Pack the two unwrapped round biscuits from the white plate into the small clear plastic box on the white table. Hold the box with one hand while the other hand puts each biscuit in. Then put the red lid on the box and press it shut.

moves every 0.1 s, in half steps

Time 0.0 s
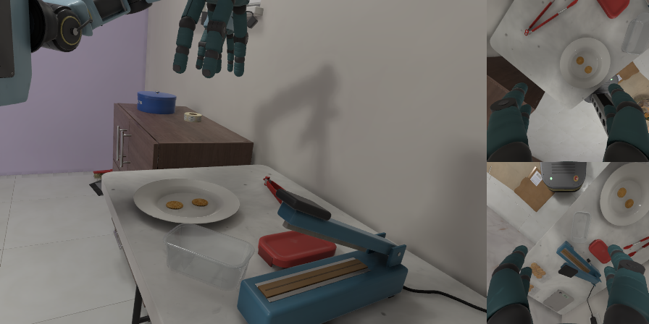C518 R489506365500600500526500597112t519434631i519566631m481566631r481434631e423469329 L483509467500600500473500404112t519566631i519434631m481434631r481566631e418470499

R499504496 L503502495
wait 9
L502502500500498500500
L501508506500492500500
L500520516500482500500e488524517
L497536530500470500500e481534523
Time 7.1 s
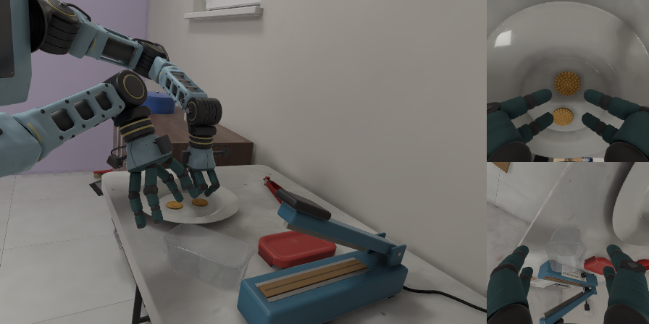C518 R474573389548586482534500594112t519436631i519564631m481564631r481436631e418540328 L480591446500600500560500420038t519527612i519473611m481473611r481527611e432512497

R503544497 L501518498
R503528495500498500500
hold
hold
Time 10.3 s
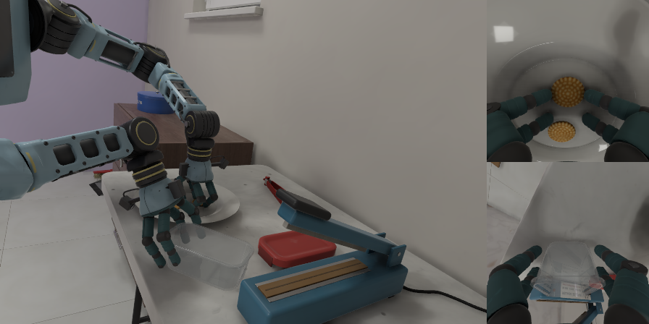C518 R482591385548586482534500594074t519455631i519545631m481552631r481448631e415544328 L480599446500600500560500420038t519527611i519473611m481473611r481527611e433515496

Rt500503501m500495501r500505501 L501502498
Rt500506500i500496500m500489500r500511500
hold
Rm500492500r500509500
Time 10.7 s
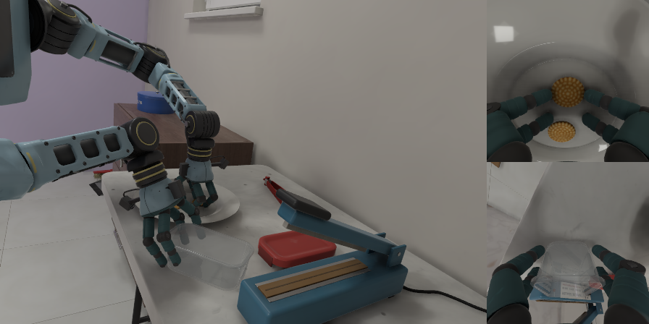C518 R482591385548586482534500594066t519460631i519542631m481549631r481450631e415544328 L480599446500600500560500420038t519527611i519473611m481473611r481527611e433515496

hold
Rm500493501
Rt500497500i500502500 Lt500497498m500503498r500497498
Rm500491501r500509501 L500504498
Rt500497500m500490501r500510501
Rm500489500r500511500 Lt500501501m500503499r500497499
Rm500487500r500512500 Lm500504499r500497499
Rm500486500r500513500 Lm500504499r500496499
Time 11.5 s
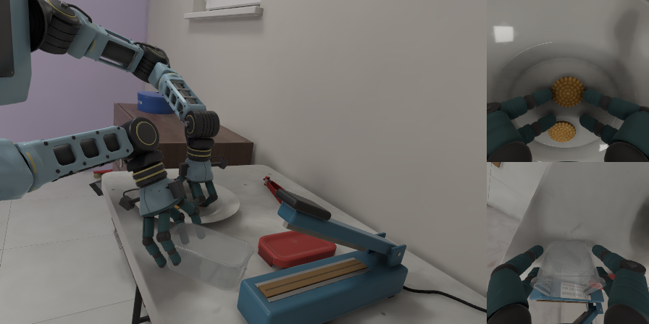C518 R482591385548586482534500594069t519457631i519543631m481548630r481451630e415544328 L480599446500600500559500420036t519526611i519473611m481477609r481523609e433515496

Rm500486500r500514500 L501506498m500505499r500495499
Rm500485500r500515501 Lm500505500r500495500
Rm500484500r500516501 L501504498m500505500r500495500
Rr500517501 Lm500505500r500495500
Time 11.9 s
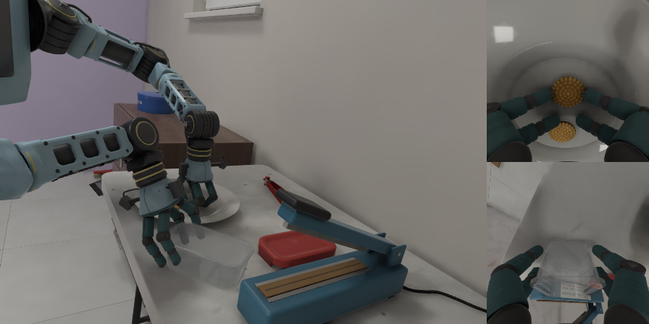C518 R482591385548586482534500594069t519457631i519543631m481548630r481451630e415544328 L480599446500600500560500420037t519526611i519473611m481483609r481518609e433515496

Rm500483501r500519501 Lm500505500r500495500
Rm500482500r500520500 Lm500505500r500495500
Rm500481500r500521500 Lm500505500r500495500
Rm500480500r500521500 Lm500505500r500495500
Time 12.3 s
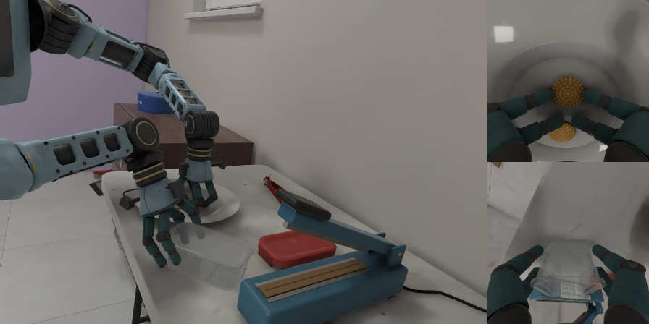C518 R482591385548586482534500594069t519457631i519543631m481548630r481452631e415544328 L480599446500600500560500420037t519526611i519473611m481488609r481512609e433515496

Rm500479500r500522500 Lm500505500r500495500
Rm500478500r500523500 Lm500505500r500495500
Rm500477500r500524500 Lm500505500r500495500
Rm500476500r500525499 Li500501500m500502500r500497500
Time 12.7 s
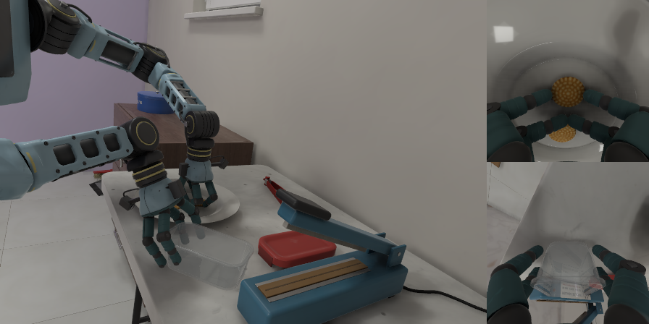C518 R482591385548586482534500594069t519457631i519543631m481548630r481452631e415544328 L480599446500600500560500420037t519526611i519473611m481493609r481507609e433515496

Rm500475500r500526499 Lt500498499i500504499m500501499r500499499
Rm500474500 L501506498m500501498r500499498
Rm500473500r500527499 Lt500497499i500504498m500502498r500498498
Rm500472499r500528499 L501504496t500498499m500503498
Rm500471499r500529498
Rr500530498
Rm500470498r500531498 L501504498t500498499i500503499m500503499r500497499
Rm500469498r500532498
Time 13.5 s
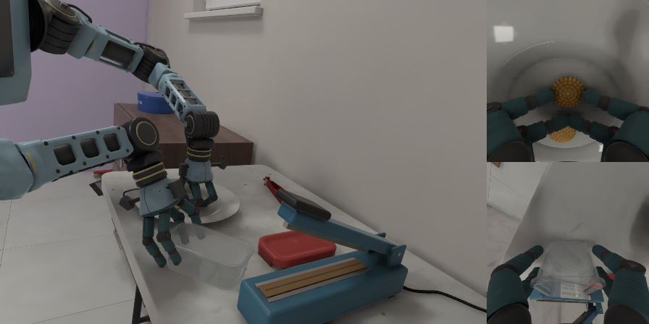C518 R482591385548586482534500594069t519457631i519543631m481548631r481452631e415544328 L480599446500600500560500420031t519524609i519476609m481494608r481507609e433515496

Rm500468498r500532497 Lt500498499i500503499m500504499r500496499
Rm500467497r500533497 Lt500498499i500503499r500495498
Rm500466497r500534497
Rr500535497 Lm500505498
Rm500465496r500535496
Rm500464496r500536496
Rm500463496r500537496
Rm500463495r500538495
Rm500462495
Rm500461495r500539495
Rr500540494
Rm500460494
Rm500459494r500541494
Rr500542494
Rm500458493r500543493
Rt500501500i500499500m500484500r500517500 L501502498
Rt500505500i500494500m500488501r500512501 L501498498
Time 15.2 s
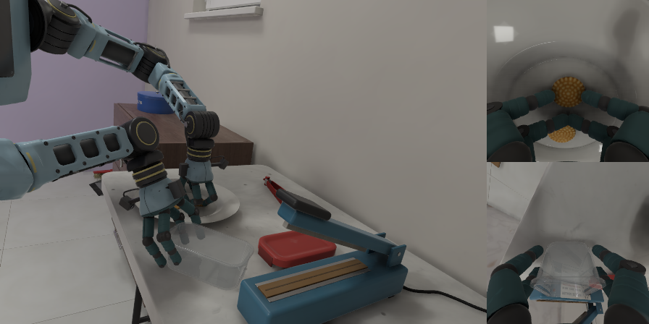C518 R482591385548586482534500594069t519458631i519543631m481548631r481452631e415544328 L480599446500600500560500420030t519523609i519477609m481495610r481506610e433515496

R501502496500496500500i500493500m500490501r500510501 L501492498
R498502492500488500500m500490501r500510501 L501484498
R497502488500482500500t500502500i500496500 L501472496r500495497
R496502484500476500500 L504456489m500505497
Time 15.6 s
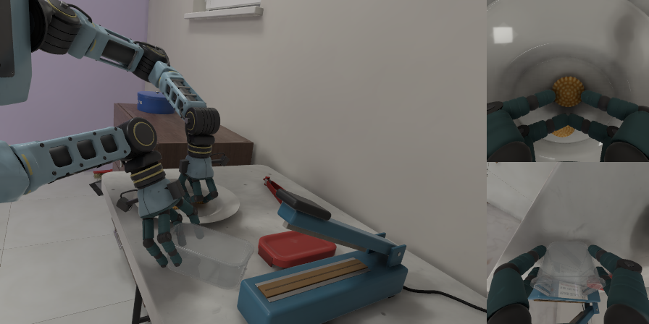C518 R482591384549586485528500596058t519462631i519536631m481549631r481451631e415544326 L480596446500600500560500420029t519523609i519478609m481495610r481506610e432514497

R496504484500474500500 L511438479500496500500
R496504484500472502500 L519420460500488500500
R498502484500472502500 L527418442500480502500
R498502482500472502500 L534432424500468502500
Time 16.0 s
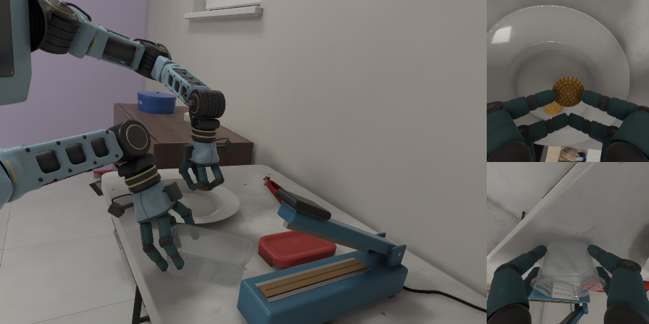C518 R481591382551586493513501599057t519463631i519536631m481549631r481451631e414544320 L483584440500600500565500424029t519523608i519478609m481495610r481506610e434513496

R500502484500472500500 L537452413500460502500
R500504484500472500500 L539472411500454500500
R501504485500474500500 L537484411500452500500
L537490411500452500500
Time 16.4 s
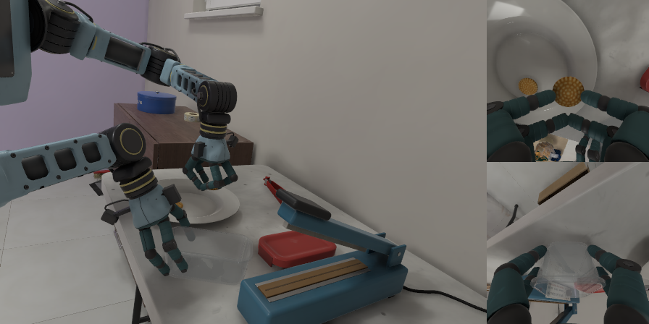C518 R481591380551586499500501600057t519463631i519535631m481549631r481451631e413544314 L488579428500600500579500439028t519523608i519478609m481495610r481506610e443515487

L535492412500452500500
L537492411500452500500
L534494410500452500500
L535494403500452500500
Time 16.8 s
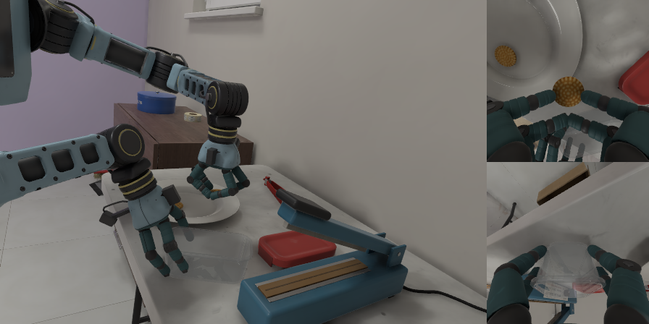C518 R481591380551586501496501600057t519463631i519535631m481549631r481451631e413544313 L494578413499600500594501465028t519523608i519478609m481495610r481506610e451518475

L531496396500452498500
L525500381500454498500
L517504373500458498500
L508506367500466498500
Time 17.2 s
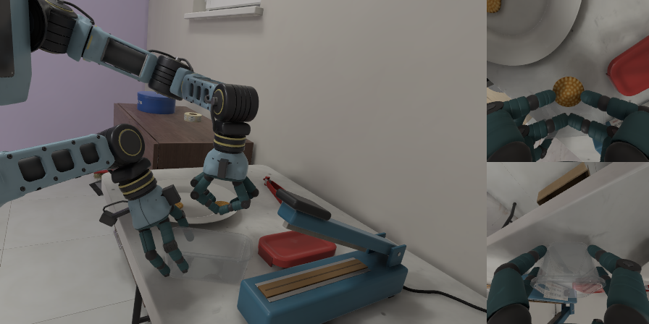C518 R481591380551586501496501600057t519463631i519535631m481549631r481451631e413544313 L498577395499600500599501489028t519523608i519478609m481495610r481506610e457520459

L502514376500472500500
L497530400500480500500
L498538431
L499532461500494498500
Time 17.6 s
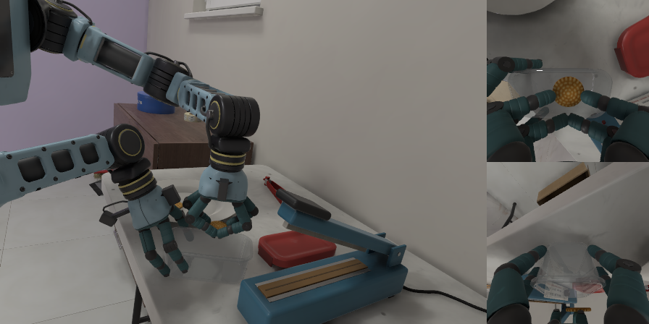C518 R481591380551586501496501600057t519463631i519535631m481549631r481451631e413544313 L498581380499600500600501500028t519523608i519478609m481495610r481506610e458522444

L500518482
hold
hold
hold
hold
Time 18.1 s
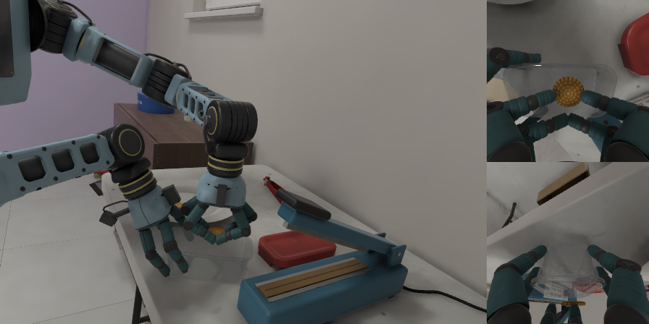C518 R481591380551586501496501600057t519463631i519535631m481549631r481451631e413544313 L498582379500600500600500501028t519522608i519478609m481495610r481506610e458523442

L498522499
L494540499
L489558498
L487566497
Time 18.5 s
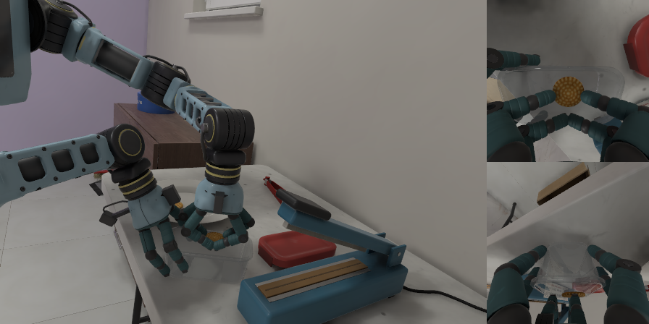C518 R481591380551586501496501600057t519463631i519535631m481549631r481451631e413544313 L497585379500600500600500501028t519522608i519478609m481495610r481506610e457525442

L487568497
L491562498i500502499
L496552499i500502498
L500540498
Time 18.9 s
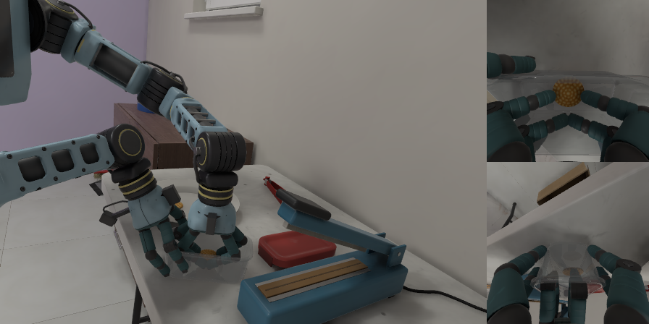C518 R481591380551586501496501600057t519463631i519535631m481549631r481451631e413544313 L495595379500600500600500501028t519523608i519478609m481495610r481506610e456528441

L501526498
hold
Li500502499
L501504498
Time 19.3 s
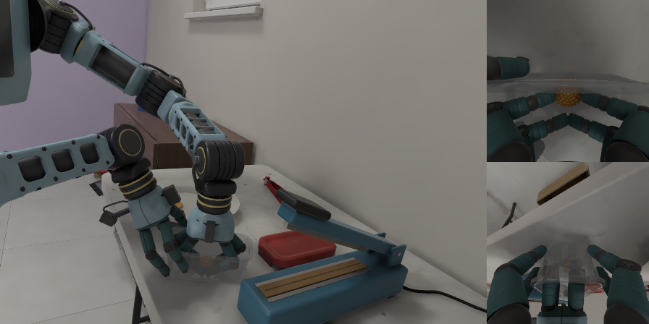C518 R481591380551586501496501600057t519463631i519535631m481549631r481451631e413544313 L495599379500600500600500501028t519523608i519478608m481495610r481506610e455529441

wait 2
Li500501500m500503499r500497499
Lt500499500i500499500m500501500r500501500
Lt500502501i500498501m500498500r500502500
Lt500503501i500497501m500496499r500504499
Lt500506504i500495504m500486499r500513499
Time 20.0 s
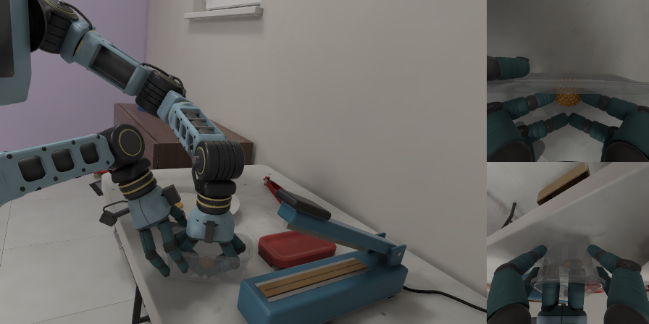C518 R481591380551586501496501600057t519463631i519535631m481549631r481451631e413544313 L495599379500600500600500501030t519524609i519477608m481493610r481509611e455529441

Lt500503502i500497502m500481500r500517500
Lt500501500i500499500m500482499r500518499
Lt500499499m500485499r500515499
Lm500488499r500512498
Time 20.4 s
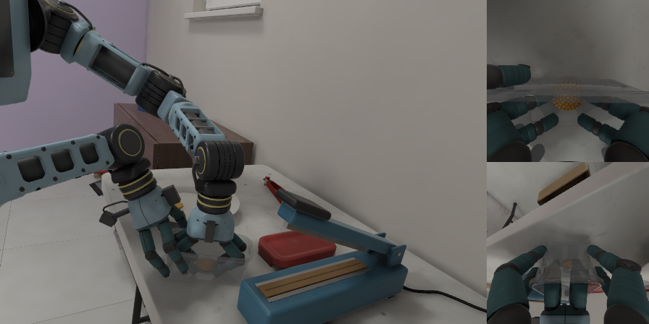C518 R481591379551586501497501600057t519463631i519535631m481547631r481449630e413544313 L495599379500600500600500500035t519526610i519475610m481480609r481521610e455529441

Lm500488499r500512499
Lm500488499
Lm500487499r500512499
Rr500513501 Lm500486500r500513500
Lm500485500r500514500
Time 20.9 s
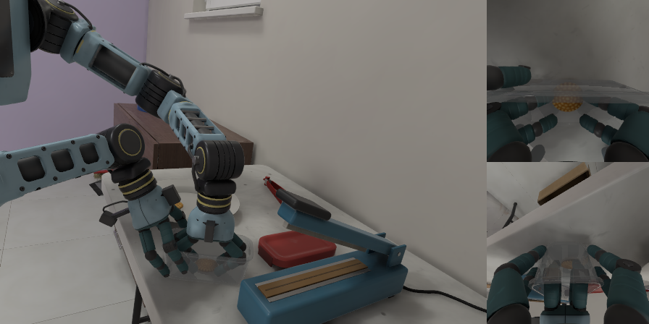C518 R481591379551586501497501600057t519463631i519535631m481546631r481449630e413544313 L495599379500600500600500500033t519524610i519476609m481479608r481524608e455529441

L501500494m500485500
L501492494i500498501m500484500r500512500
L503476493t500502500m500484500
L503458495t500503500m500484500r500512500
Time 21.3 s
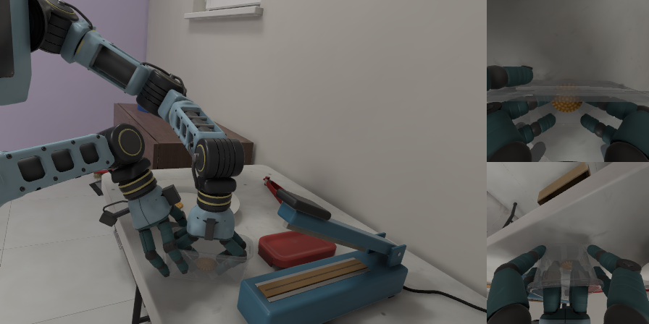C518 R481591379551586501497501600057t519463631i519535631m481545631r481449630e413544313 L495597379500600500600500500032t519523610i519475610m481476609r481525609e455529441

L507436494m500484499r500512500
L515416494t500505500i500498500m500484499
L521408509500496502500
L521410538500492502500t500506500
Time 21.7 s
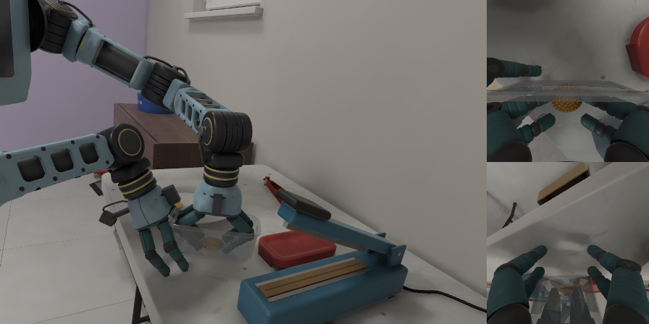C518 R481591380551586501496501600057t519463631i519535631m481539632r481457631e413544313 L497585380500600499600500501032t519523610i519475610m481476609r481525609e457525443

Rt500499500i500503500r500508500 L517428574500484502500r500512500
L510454604502478501500t500507500i500498499
Rr500501500 L498478622502472501500i500497499m500484499
Ri500501500 L478494626502466501500t500508500r500512500
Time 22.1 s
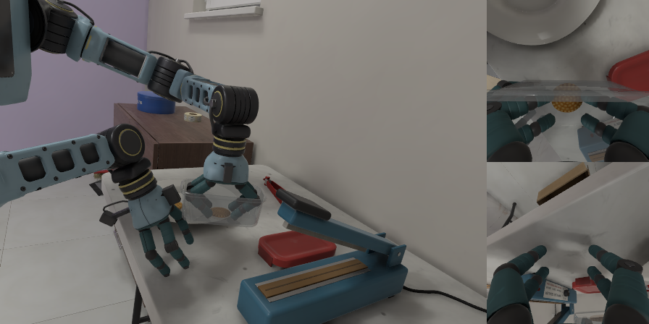C518 R481591380551586501496501600060t519462631i519538631m481539632r481462631e413544313 L498577396500600500599500513031t519523610i519476610m481476609r481525610e457521456

L461502622500460502500t500509500m500483499
L445510614500456502500
L435514606500454502500t500510500i500496500e439484623
L427516599500452502500
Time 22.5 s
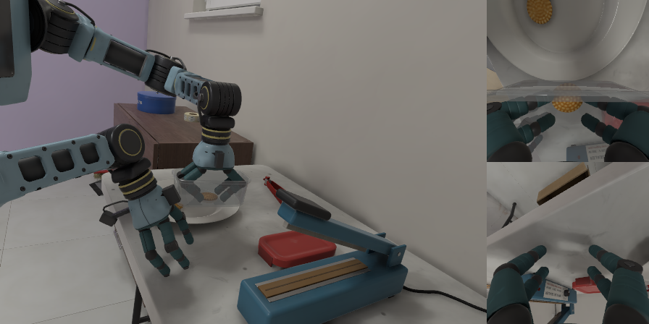C518 R481591380551586501496501600060t519462631i519538631m481538632r481462631e413544313 L490578414501600499594500535031t519523610i519476609m481475610r481526610e450521475

L424518598500452502500t500511500
L424518596500452502500t500511501i500495500m500482499
L427530591500454502500t500512501
L433548584503458503500
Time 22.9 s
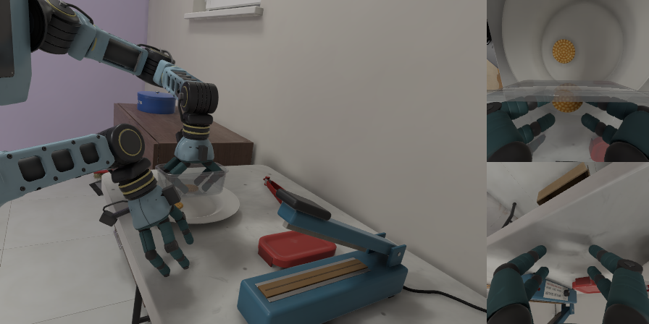C518 R481591380551586501496501600060t519462631i519538631m481538632r481462631e413544313 L478582429501600499582500558032t519524610i519476609m481475610r481526610e439517490

L446566566503466503500t500513500r500511499
L465574541500478502500
L480564521500488502500t500513500i500494501
L492542508
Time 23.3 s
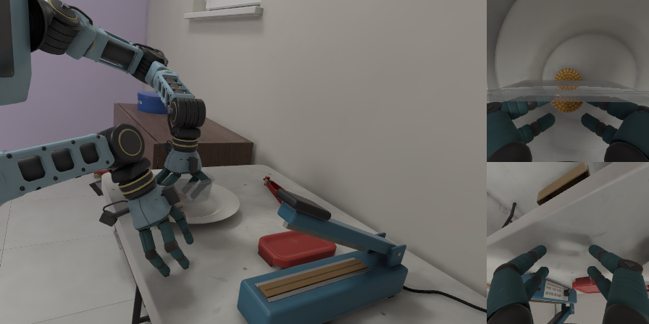C518 R481591380551586501496501600060t519462631i519538631m481538632r481462631e413544313 L472592436500600500574500567033t519524610i519475610m481475610r481526610e432516496

hold
Lt500514500i500494500m500482498r500511499
hold
Lt500504499i500499499m500496499r500501499
L501502498t500500499i500503499m500502499r500497499
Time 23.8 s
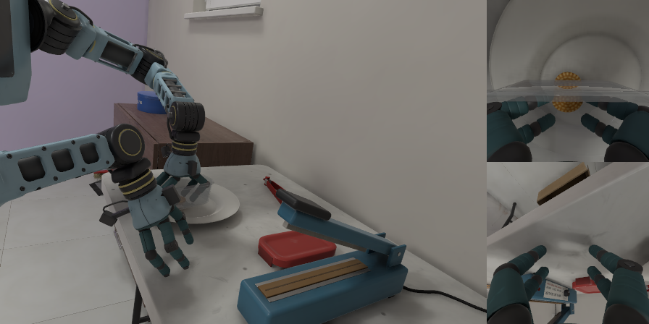C518 R481591380551586501496501600060t519462631i519538631m481538632r481462631e413544313 L472594437500600500574500568032t519524610i519476610m481476609r481525610e432517496

R489488498501500498500t500488500i500512500m500512500r500488500 L504492493t500499498i500503498m500503498r500496498
R471464499502502491500t500476500i500524500m500524500r500476500e501494487 L507472486500502500500m500501499r500497499
R452438499501502485500t500479501i500524500r500477500 L520460471500508500500i500500499m500499500r500499500
R438418498502504481500t500485499m500516499r500484499 L537458448500520500500t500501501i500498501m500498501r500501501
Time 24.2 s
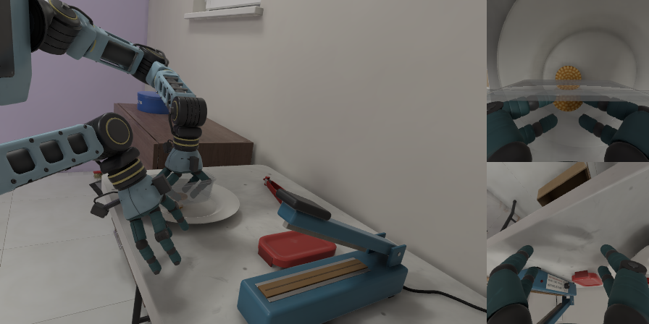C518 R476585380556583501497500600102t519440632i519559632m481559632r481442632e412543310 L473589435500600500575500566028t519523608i519478608m481479608r481522609e433516495

R434412499502504481500 L553468428500532500500t500502501
R438418498502504481500e507486488 L564482413500542500500m500497501
R452436499501504485500e514480497 L570492405500546500500r500501500
R471462499 L574496403500548500500
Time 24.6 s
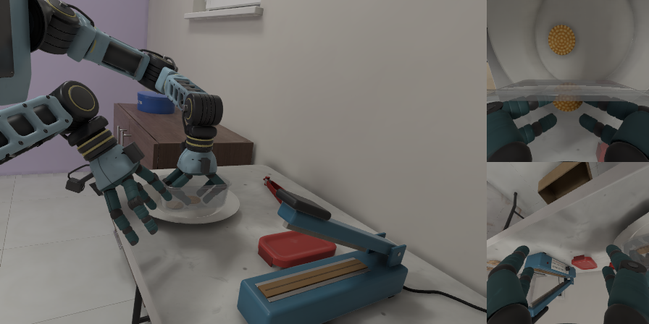C518 R467572380564577501499500600110t519437631i519563631m481563631r481438631e412542306 L483586422499600500588501548030t519523609i519477609m481478609r481523609e442521486

L571500401500548498500i500498500r500502500
L569502400500548498500
L562504397500546498500
L553508393500544498500
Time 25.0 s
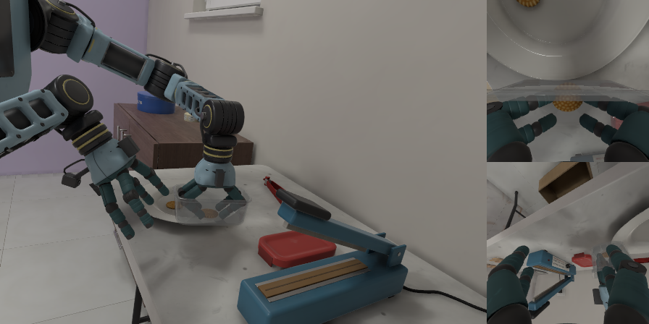C518 R466571380564577500499500600111t519437631i519563631m481563631r481438631e412541305 L494586406499600500597501525030t519523609i519477609m481477609r481523609e451524470

L539514388500540498500
L524518383500534498500
L508530387500528498500
L496542396499522496500
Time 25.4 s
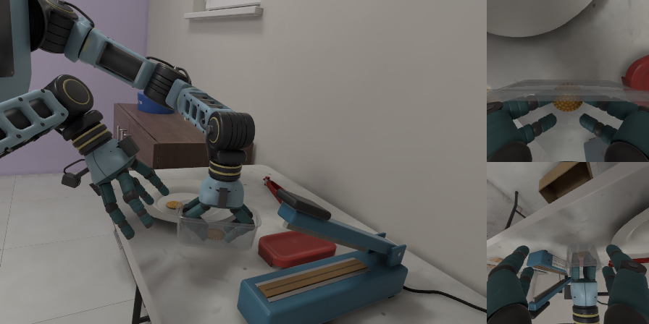C518 R466571380564577500500500600111t519437631i519563631m481563631r481438631e413541306 L497589389499600500600501506030t519523609i519477609m481477609r481523609e456525452

R510512498 L489552418499516496500
R524530496e509496512 L485558446500510498500
R540550497e511494514 L489552472
R555568497e512494518 L495540487
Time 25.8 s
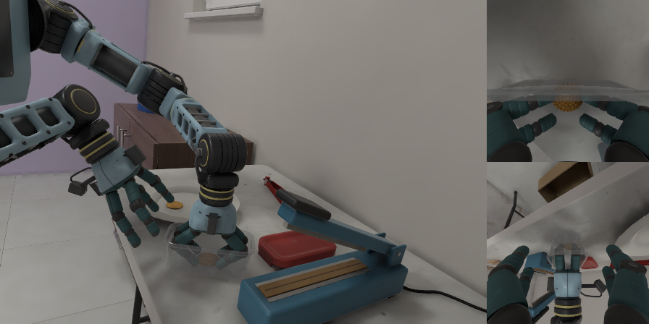C518 R470575380564577500500500600111t519437631i519563631m481563631r481437631e413540306 L495597381499600500600501500030t519523609i519477609m481477609r481523609e456528443

R563576497e514496523 L499526494
R565576497e513498528
R559570496e511500530
R551560496e511500528
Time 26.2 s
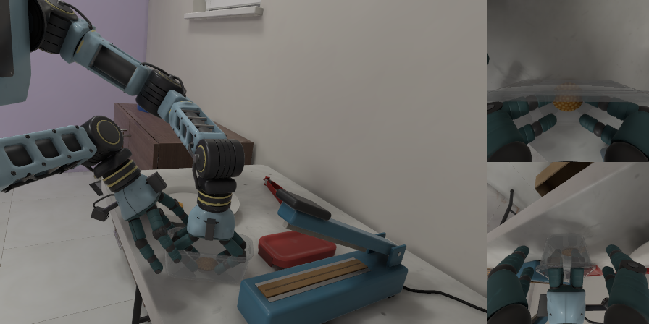C518 R480587381564577500500500600111t519437631i519563631m481563631r481437631e415540309 L495599380500600500600500500031t519524609i519477609m481477609r481524609e455529442

R536544496
R522526497
hold
hold
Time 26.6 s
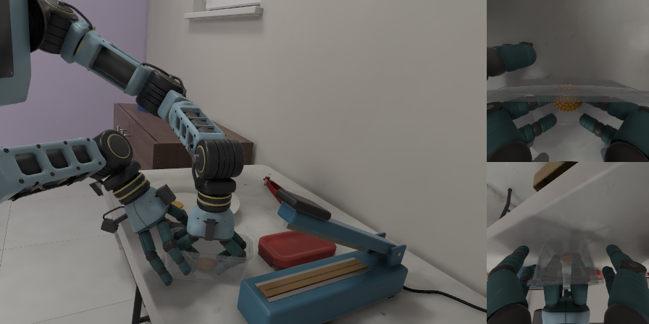C518 R483591380564577500499500600111t519437631i519563631m481563631r481437631e415540311 L495599380500600500600500500031t519524609i519477609m481477609r481524609e455529442

hold
hold
Rt500513501i500489500m500489500r500512500
hold
Rt500512500i500489500m500489500r500512500
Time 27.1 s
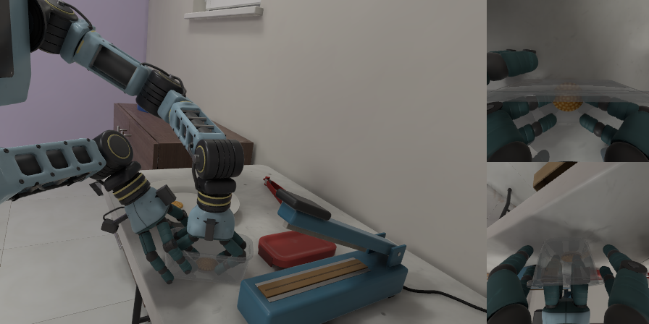C518 R483591380564577500499500600094t519446632i519556632m481556632r481444631e415540310 L495599380500600500600500500031t519524609i519477609m481477609r481524609e455529442

Rt500510499i500490499m500490499r500497499
Rt500511499i500490499m500490499r500495500
Rt500511500i500490500m500489500
Rt500506500i500490500m500503500
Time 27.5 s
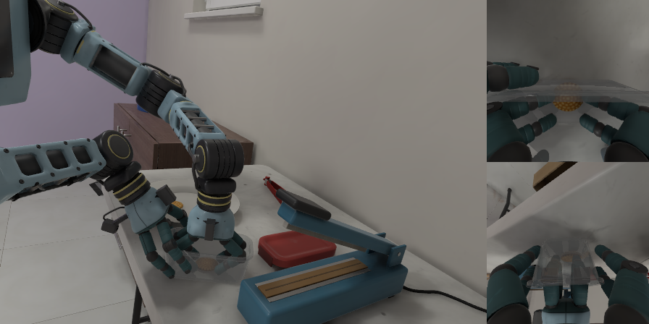C518 R483591380564577500499500600072t519457631i519545631m481546631r481442631e415540311 L495599380500600500600500500031t519524609i519477609m481477609r481524609e455529442

Rt500500501i500495500
Rt500499500i500495500
Rt500505500i500496500m500491500r500507502
Rt500510499i500490499m500483500r500515502
